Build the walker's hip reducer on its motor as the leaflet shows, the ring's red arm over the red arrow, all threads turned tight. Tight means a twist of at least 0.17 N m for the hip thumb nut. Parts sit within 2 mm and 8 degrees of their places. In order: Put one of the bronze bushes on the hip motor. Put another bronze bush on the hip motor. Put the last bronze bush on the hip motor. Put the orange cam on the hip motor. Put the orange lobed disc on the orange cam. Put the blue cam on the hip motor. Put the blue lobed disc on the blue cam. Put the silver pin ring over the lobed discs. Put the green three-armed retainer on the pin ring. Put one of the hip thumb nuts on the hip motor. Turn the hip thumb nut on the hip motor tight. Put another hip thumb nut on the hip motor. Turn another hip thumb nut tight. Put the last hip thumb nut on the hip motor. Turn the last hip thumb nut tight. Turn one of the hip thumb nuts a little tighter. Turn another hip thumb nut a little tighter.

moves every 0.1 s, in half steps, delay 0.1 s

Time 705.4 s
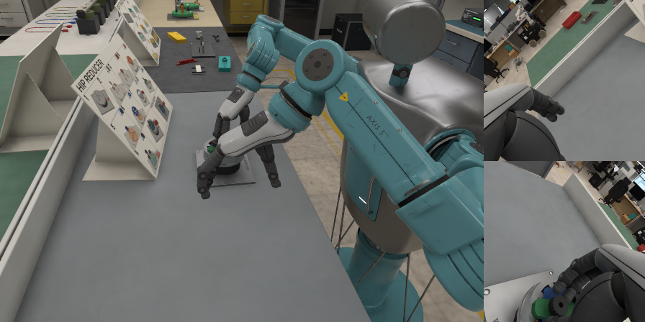C536 R495617430500600499426500433026t514526624i524567625m507567623e518572520 L501588351499600500598501518096t515512623i521394624m504394625e567573304

Rm499507502
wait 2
R494488501500498500500m499507502
R492474502500492500500m499507503
R492476500500480500500
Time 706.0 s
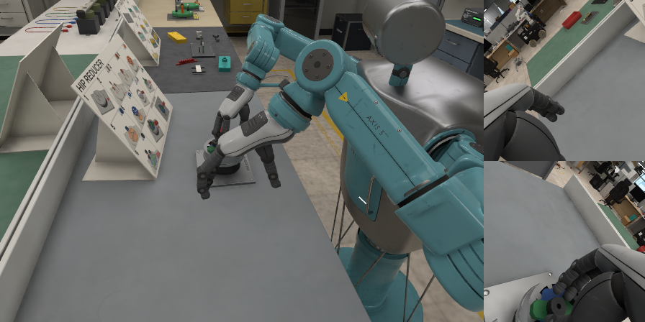C536 R495614430500600499428500431028t515526624i524567625m506572626e518571521 L501589351499600500598501518096t515512623i521394624m504394625e567573304

R490484500500466500500m500501501
R489492498500452500500m501494499
R487494498500440500500
R484496499500428500500m500495499
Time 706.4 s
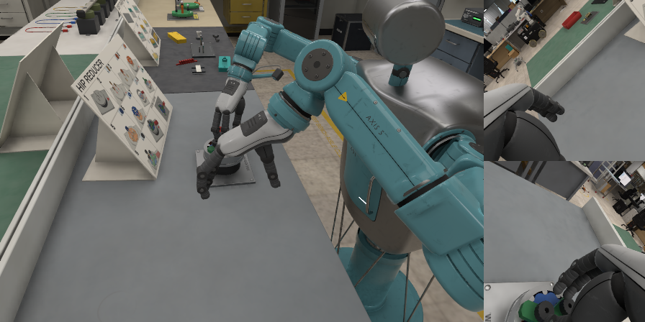C536 R493612430500600500449500414028t515526624i524567625m506571626e518573522 L501589351499600500598501518096t515512623i521394624m504394625e567573305

R481498498500418500500e481528475
R481500496502408500500e472526455
R481500498500404502500e467528437
R483502497500408502500e469522429
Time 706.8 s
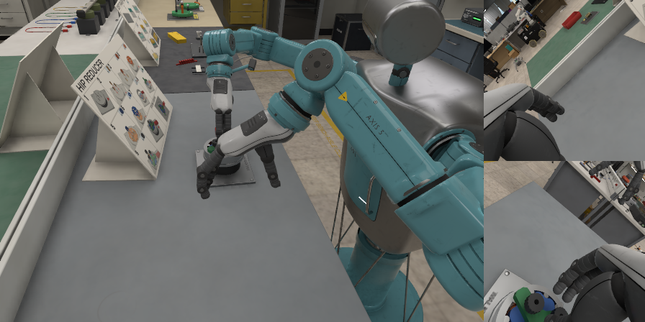C536 R488611429501600500518500402026t515526624i524567625m506568626e513581513 L501589351499600500598501518096t515512623i521394624m504394625e567573304

R483504497500416502500e474510422
R485506497500428500500e478504421
R485506497500440500500e486500429
R489508498500452502500
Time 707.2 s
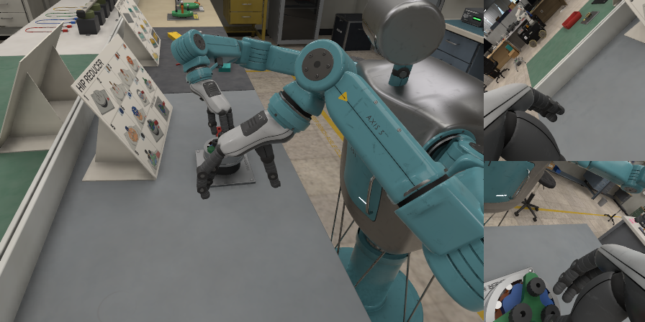C536 R485612429501600499567499425026t515526624i524567625m506568626e508583497 L501589351499600500598501518096t515512623i521394624m504394625e567573305

R494510499500462502500
R496520501502478502500
R496526501502492502500
R498518500
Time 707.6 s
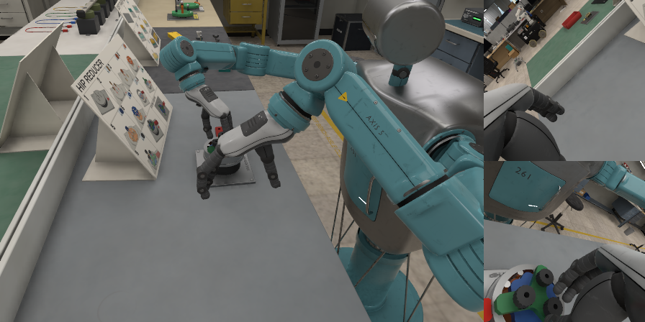C536 R484616429500600500579500439026t515526624i524567625m506568626e507584491 L501589351499600500598501518096t515512623i521394624m504394625e567573305

hold
R500502500500500500500
hold
hold
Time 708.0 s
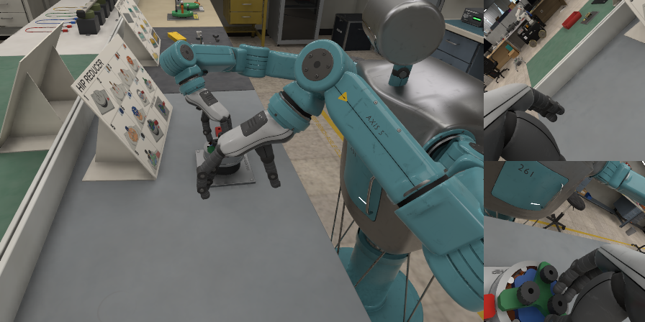C536 R484617429500600500579500439026t515526624i524567625m506568626e507585491 L501589351499600500598501518096t515512623i521394624m504394625e567573305

R502498498
R504498497t500501500i500498500m500496499
Rt500507500i500493500m500494499
Rt500510501i500491501
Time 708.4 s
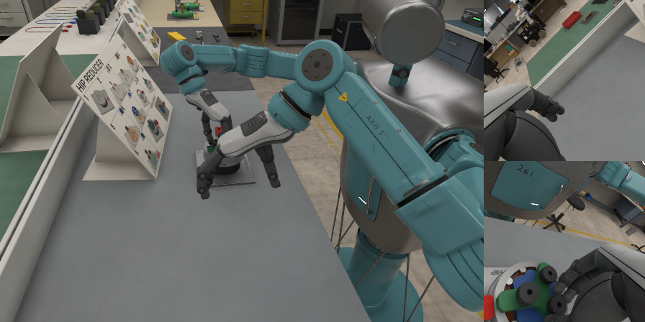C536 R484617428500600500579500439022t515528624i524565625m506565625e507585491 L501589351499600500598501518096t515512623i521394624m504394625e567573305

Rt500506500i500496500m500496500
Rt501500500m500500501
Rt502515495i498492497m500494498
Rt504530487i497485494m500487493
Rt505539480i496479491m499482490
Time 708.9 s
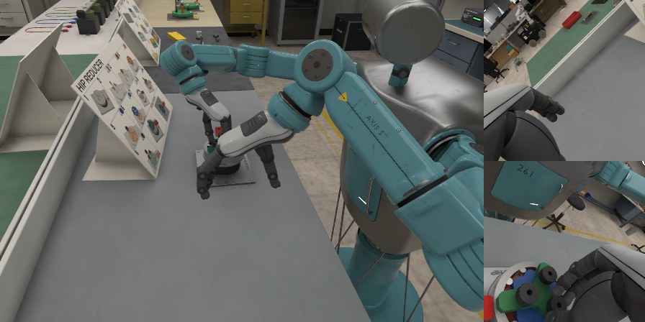C536 R484617429500600500579500439014t515532624i524561625m506561625e507585491 L501589351499600500598501518096t515512623i521394624m504394625e567573304

R502500500500502500500m499483491
R502500500500516500500i497479491
R502500498500530500500
R500500498500536500500
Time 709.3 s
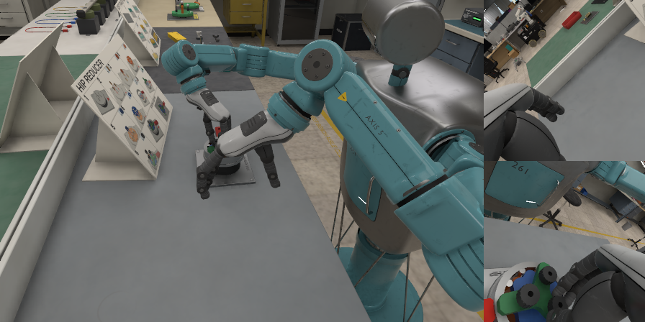C536 R484617429500600500574500433013t514533624i523561625m505561624e507585493 L501589351499600500598501518096t515512623i521394624m504394625e567573305

R500500498498538500500e506498542
R500500498498540500500
R499500496500540500500
R497500496500540500500t511538481i497482492m499481491
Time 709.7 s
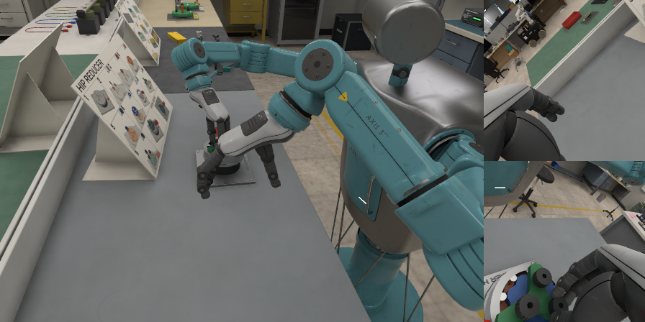C536 R485617429500600501550500414013t509533623i523559625m506562625e509585503 L501588351499600500598501518096t515512623i521394624m504394625e567573304

R497500496498540500500
R497500496498540500500
R497498496500538500500t514537481m502484492
R497498496500530500500e508490521
